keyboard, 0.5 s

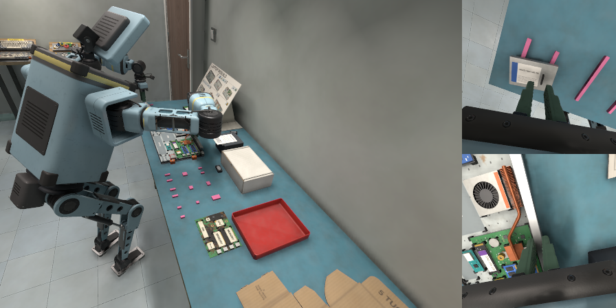R -138 663 1095, 0 100 0, 91 0 41, 12. L -527 643 1460, 0 100 0, 58 0 -81, 19. Base. Camera 713, 5 58 81, 100 -9 0

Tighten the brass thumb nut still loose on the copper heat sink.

R> a3 f17 w5 x12
